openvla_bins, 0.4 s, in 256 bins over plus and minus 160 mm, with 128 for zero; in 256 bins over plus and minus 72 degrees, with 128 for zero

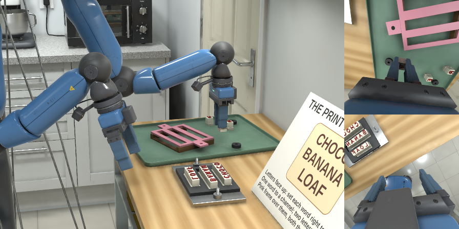R -100 98 1359, 34 91 25, -12 30 -95, 94. L 154 26 1818, 1 95 31, -27 -30 91, 19. Base. Camera 661, 0 -95 -31

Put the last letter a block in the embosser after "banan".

128 128 128 128 128 128 255 102 155 46 129 198 150 0 128 128 128
